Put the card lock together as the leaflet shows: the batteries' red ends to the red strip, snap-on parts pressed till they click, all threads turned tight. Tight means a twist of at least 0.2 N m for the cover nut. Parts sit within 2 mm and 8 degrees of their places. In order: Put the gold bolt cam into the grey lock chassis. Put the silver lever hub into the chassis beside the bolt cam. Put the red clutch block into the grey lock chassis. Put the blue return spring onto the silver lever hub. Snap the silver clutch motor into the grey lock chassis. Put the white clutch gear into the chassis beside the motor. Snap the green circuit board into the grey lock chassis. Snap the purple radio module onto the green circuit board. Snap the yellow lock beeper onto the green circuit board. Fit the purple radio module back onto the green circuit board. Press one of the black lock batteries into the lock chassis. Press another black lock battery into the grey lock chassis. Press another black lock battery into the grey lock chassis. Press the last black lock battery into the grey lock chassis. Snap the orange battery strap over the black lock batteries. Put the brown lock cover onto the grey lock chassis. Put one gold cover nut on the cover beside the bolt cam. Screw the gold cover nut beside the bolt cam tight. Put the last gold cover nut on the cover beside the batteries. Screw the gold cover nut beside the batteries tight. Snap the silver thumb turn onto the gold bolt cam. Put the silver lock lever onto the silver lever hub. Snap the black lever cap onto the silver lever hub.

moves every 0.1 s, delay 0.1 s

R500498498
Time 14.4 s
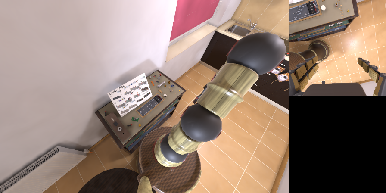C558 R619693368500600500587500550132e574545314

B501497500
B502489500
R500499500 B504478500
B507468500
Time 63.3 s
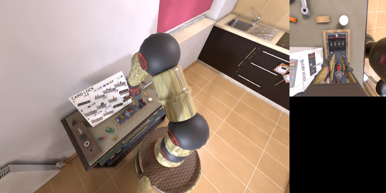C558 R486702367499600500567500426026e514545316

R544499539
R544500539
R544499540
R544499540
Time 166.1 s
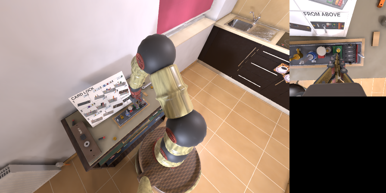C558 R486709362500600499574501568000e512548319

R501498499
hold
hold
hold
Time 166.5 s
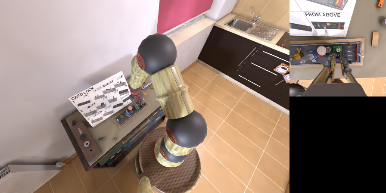C558 R486708362500600499574501568020e512548318

hold
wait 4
R501501500501500500500
R501503500
R501504499
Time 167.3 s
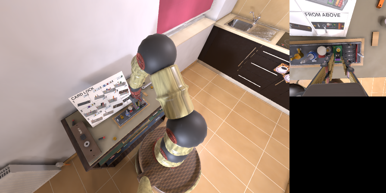C558 R486708362500600499574501568027e512548318

R501503500
hold
hold
hold
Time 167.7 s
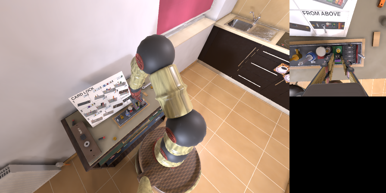C558 R486710363500600500574500568027e511549319

R501499499500500500483
hold
hold
hold
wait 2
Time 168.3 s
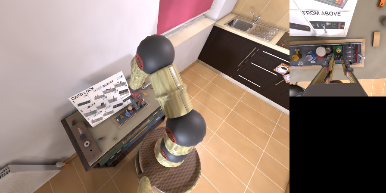C558 R486710363500600500574500568021e511549319

hold
hold
hold
hold
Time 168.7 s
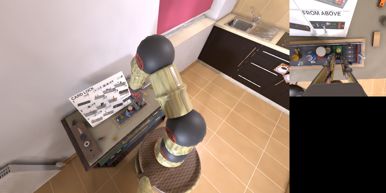C558 R486710363500600500574500568019e511549319

hold
hold
R501498499
R501497499
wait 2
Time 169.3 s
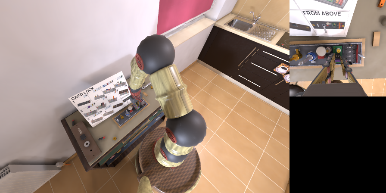C558 R486710362500600500574500568019e511549319

R502498500
hold
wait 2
R501495499
R501492499
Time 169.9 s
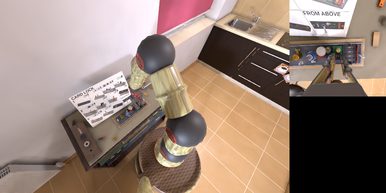C558 R486710363500600500574500568019e511548319

hold
hold
R501502500
R501504500
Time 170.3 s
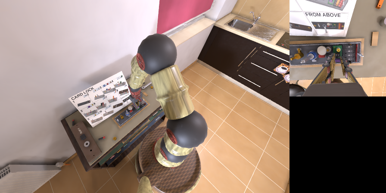C558 R486708362500600500574500568019e512548318

R501504500
R501502500
R501503500
R501504500
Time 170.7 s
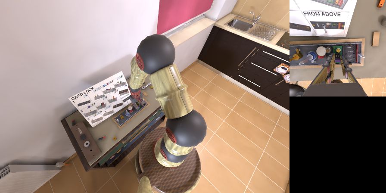C558 R486710363500600500574500568019e511548319

hold
hold
R501500499
R501497499
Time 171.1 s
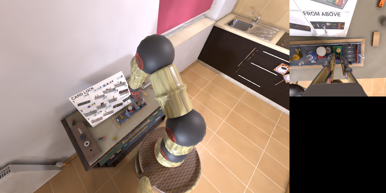C558 R486710363500600500574500568019e511549320

hold
hold
hold
R501500500
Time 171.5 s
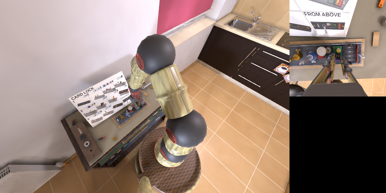C558 R486709362500600500574500568019e511548318

R501502500
R501504500
R501504500
hold
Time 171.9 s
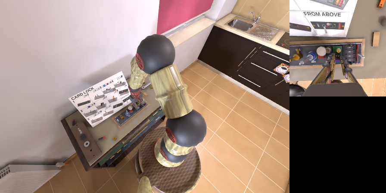C558 R486710363500600500574500568019e511549319

hold
R501500500
R501497500
hold
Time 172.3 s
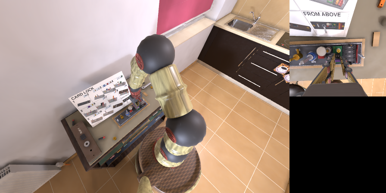C558 R485710363500600500574500568019e511549320

R502497499
hold
R502500499
R501503500
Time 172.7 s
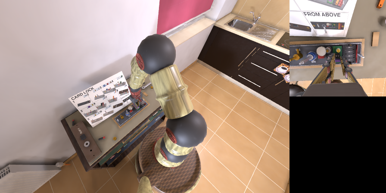C558 R486709363500600500574500568019e512548319

R501504500
R501504500
hold
hold
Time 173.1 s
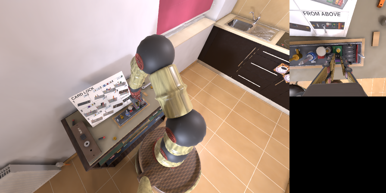C558 R486710363501600500574500567019e511549320

R501502500
R501501500
hold
R502501499
hold
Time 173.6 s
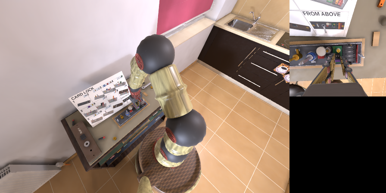C558 R486710363501600500574500567019e511549320

R501501499
hold
R500501500
hold
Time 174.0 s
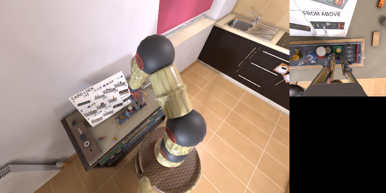C558 R486710363501600500574500567019e511549319

R501501501
hold
hold
R502501500
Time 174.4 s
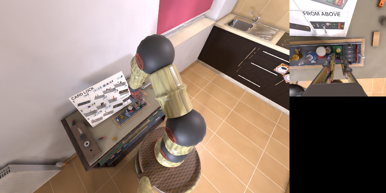C558 R486710363501600500574500567019e511549320

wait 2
R502501499
hold
R501501500
R501502500
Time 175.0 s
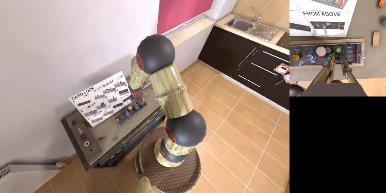C558 R486710363500600500574500568019e511549319

R501504500
hold
hold
R501500500
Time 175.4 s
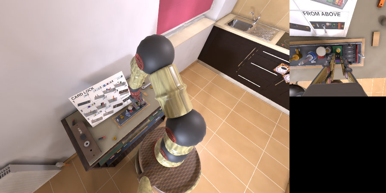C558 R486710363501600500574500567019e511549320

R501497500
R502496499502500502500
R503496499503500503500
hold
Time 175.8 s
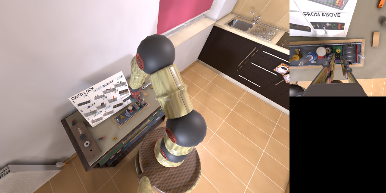C558 R486709363500600501574500568019e512548318

R502498499501500501500
hold
hold
hold
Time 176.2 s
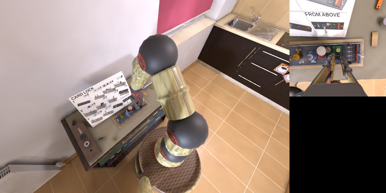C558 R486709363498600503574500567019e513548317

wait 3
R501499499
hold
hold
R500499499
hold
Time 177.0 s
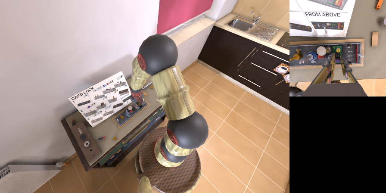C558 R486709362498600503574500567019e513548317

hold
R501500500
R501501500
R501502499
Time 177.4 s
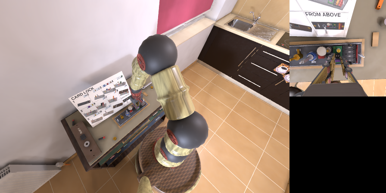C558 R486710363498600503574500567019e512548318

R501503499
hold
R501504499
hold
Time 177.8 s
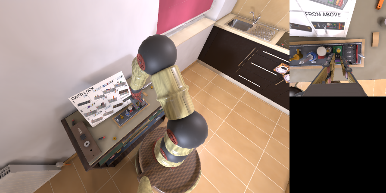C558 R485710363497600503574500568019e512548318

hold
R501501499
R501498499
hold
hold
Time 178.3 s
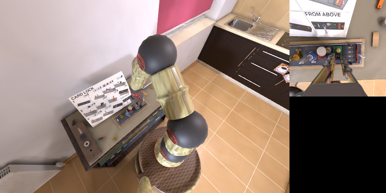C558 R486710363498600503574500568019e512548318

hold
R502500499
R502502500
R501503500
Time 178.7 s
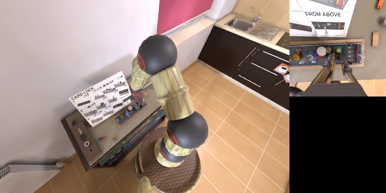C558 R486710362498600503574500567019e512548318

R501504500
hold
hold
R501502499
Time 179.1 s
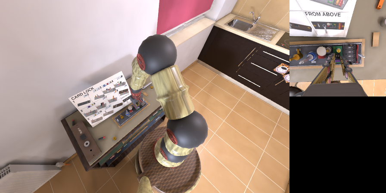C558 R485710363497600502574500568019e512548319

R501501499
hold
R502500500
hold
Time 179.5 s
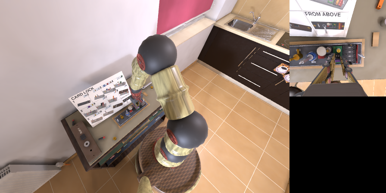C558 R486710363498600503574500568019e512548318

hold
hold
hold
R501499499
R501500499
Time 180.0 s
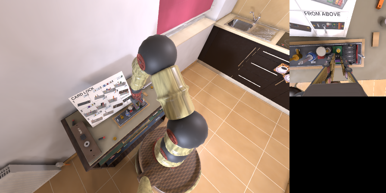C558 R486710363498600503574500568019e512548318

R501501499
R501501499
hold
hold
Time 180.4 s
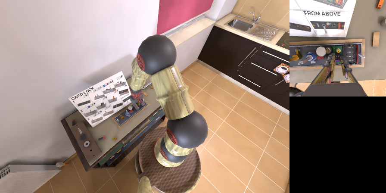C558 R486710363498600503574500567019e512548318

R501503499
R501505499
R501507499
R501508499
R501509499
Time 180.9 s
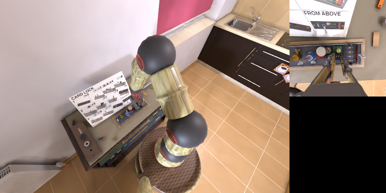C558 R485711363498600503574500567019e511549319

hold
hold
hold
R501504499
R501501499
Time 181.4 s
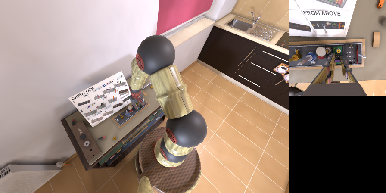C558 R485711363498600503574500567019e511549320

R501500499
R501499499
R501498499
hold
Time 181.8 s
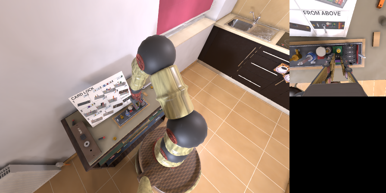C558 R486711363498600503574500567019e512549319

R501497499
hold
hold
hold
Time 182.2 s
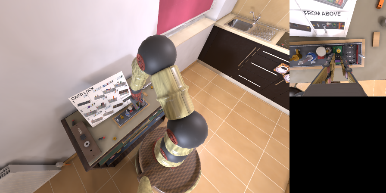C558 R486710362498600503574500567019e512548318

R501500499
hold
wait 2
R501499499500500500510
R501499499500500500507
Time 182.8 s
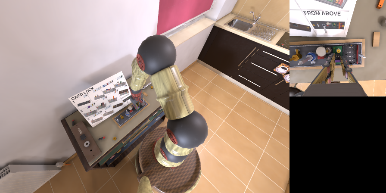C558 R486711362498600503574500567019e512548318

hold
hold
hold
hold
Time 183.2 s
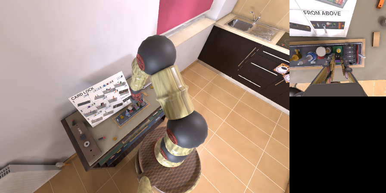C558 R486711362498600503574500567021e512549318

hold
hold
R501492500500502501500
R501486500500504500500
R501484501499509500500
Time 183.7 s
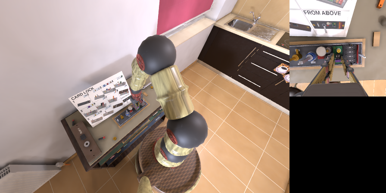C558 R486710362498600503574500567026e512548318

R500488502499515500500
R499490505499518500500
R497492507499518500500
R497494508499518500500
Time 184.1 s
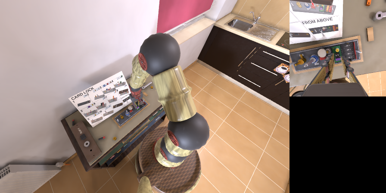C558 R486706363498600502583500555026e513546316

R497497508499518500500
R497499508499518500500
R496501508499518500500
R497502508499518500500
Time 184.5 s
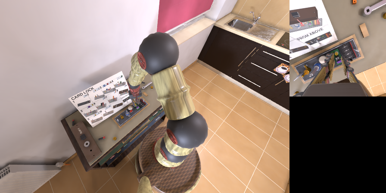C558 R484704366499600501595501532026e513546317

R497503508499518500500
R498505505499517500500
R499506503500515499500
R500503501500510500500
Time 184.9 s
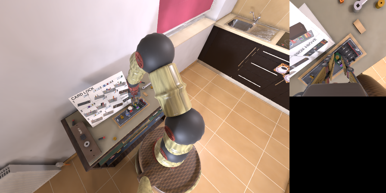C558 R482706370499600499600501504026e511549320

R501501500500504500500
hold
hold
hold
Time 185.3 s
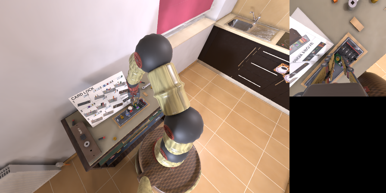C558 R482707370500600499600500496026e510550322

R501498499500500500474
hold
hold
hold
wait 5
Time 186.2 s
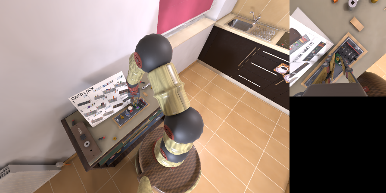C558 R482707370500600499600500496017e510549321

hold
hold
hold
R501500500
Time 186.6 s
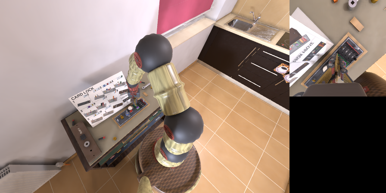C558 R482707370500600499600500496000e510549321

R501503500
R501506500
R501507499
R501505499501500501500
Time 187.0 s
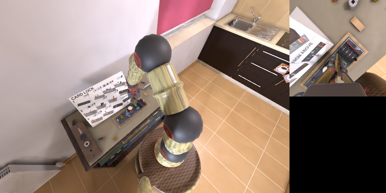C558 R482709370500600499600500496000e509550323

hold
hold
hold
R501506499
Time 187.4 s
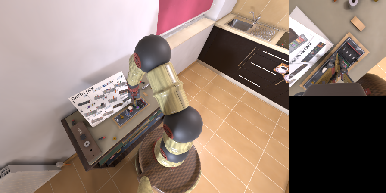C558 R481710371499600500600501496000e509551323

R501510499
R501514499
R501518499
hold
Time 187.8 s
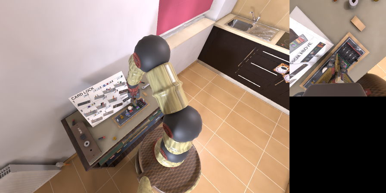C558 R481710372499600500600501496000e508551325

R501518499
hold
hold
R501508499500500500513
R501499499
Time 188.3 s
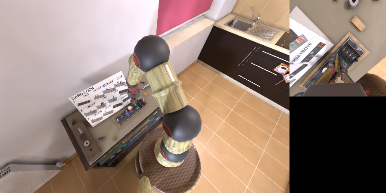C558 R480710372499600500600501496000e508552326

R501496499501500500500
R501495499
hold
R503497498
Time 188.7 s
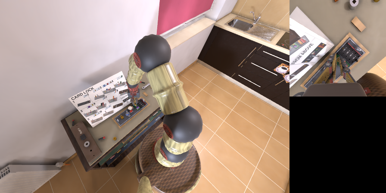C558 R481709370500600500600500496014e510550322

hold
hold
hold
R501500499
R501502499
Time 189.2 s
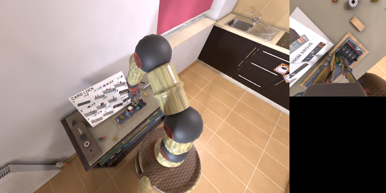C558 R482709370499600500600501496019e510550322

R501504499
R501503500
hold
hold
